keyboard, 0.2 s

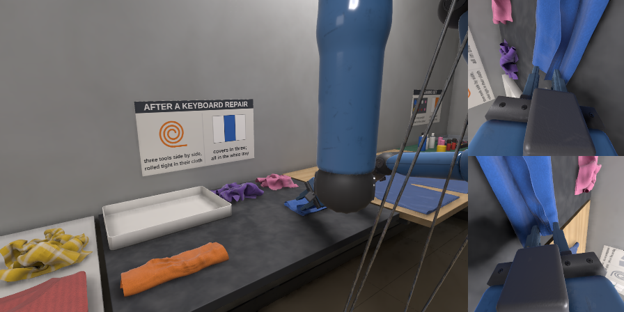R 414 350 948, -39 64 66, -29 -77 57, 28. L 237 350 844, -39 64 66, 30 77 -57, 28. Base. Camera 388, -1 20 98, 100 4 0

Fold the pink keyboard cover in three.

R> d1 r3 s1 k1 L> d1 r4 s2
